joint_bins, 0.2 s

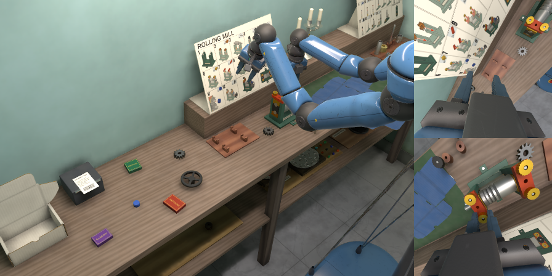R joints -9 49 51 0 -100 -151, 687 -117 153, 0 0 -100, 34 94 0, 21. L joints -4 43 90 0 -111 -69, 695 177 317, 39 -2 -92, -88 -30 -36, 44. Torso joints 757. Base. Camera -271 1177 1224, 57 -48 -67, -64 -77 1

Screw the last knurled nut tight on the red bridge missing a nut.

128 128 128 128 128 208 1 128 128 128 128 128 128 119 128 128 128 128
